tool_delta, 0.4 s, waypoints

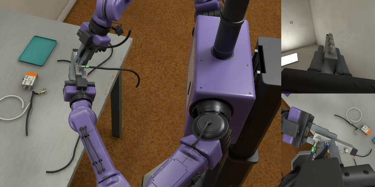R -159 899 857, -45 85 -26, -68 -14 72, 12. L -178 939 854, -20 -1 98, -95 -26 -19, 24. Camera 2049, 3 78 63, 100 -4 0

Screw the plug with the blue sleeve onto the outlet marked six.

R499501500500500501488 L501501502500500500476
